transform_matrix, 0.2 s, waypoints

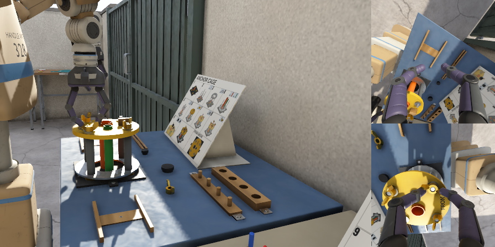R 246 -48 171, 0 0 -100, -98 19 0, 27, tips 0 -23 145, 0 21 146. L 307 300 222, 0 0 -100, 87 50 0, 32, tips 0 25 146, 0 -24 147. Base. Camera 163 -864 367, 40 88 -24, 91 -41 3
right matrix: -0.187 -0.982 0.003 0.246 -0.982 0.187 -0.002 -0.048 0.001 -0.003 -1.000 0.171; gripper: 0.027; thumb: 0.000 -0.023 0.145; index: 0.000 0.021 0.146
left matrix: -0.500 0.866 0.001 0.307 0.866 0.500 -0.003 0.300 -0.003 0.000 -1.000 0.222; gripper: 0.032; thumb: 0.000 0.025 0.146; index: 0.000 -0.024 0.147
base: 0.000 0.000 0.000

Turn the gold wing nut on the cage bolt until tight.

right matrix: -0.318 -0.948 0.007 0.246 -0.948 0.318 -0.002 -0.048 0.000 -0.007 -1.000 0.171; gripper: 0.029; index: 0.000 0.023 0.147
left matrix: -0.487 0.874 0.004 0.307 0.874 0.487 0.002 0.300 0.000 0.004 -1.000 0.222; thumb: 0.000 0.024 0.146; index: 0.000 -0.025 0.147
base: 0.000 0.000 -0.001
